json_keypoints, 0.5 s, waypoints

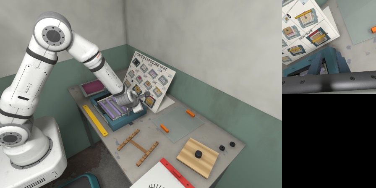R 631 2 124, 61 32 -72, -12 -87 -48, 34. Base. Camera 273 -589 735, 40 68 -61, 86 -52 -1
{"arm": {"points": [557.1, -36.4, 211.1, 633.7, 25.0, 137.0, 627.5, -21.5, 111.3]}, "base": [0.0, 0.0, 0.000]}

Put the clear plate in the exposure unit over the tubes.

{"arm": {"points": [592.5, -141.4, 188.2, 644.8, -48.4, 127.0, 668.8, -91.3, 105.8]}, "base": [0.1, 0.0, 0.000]}
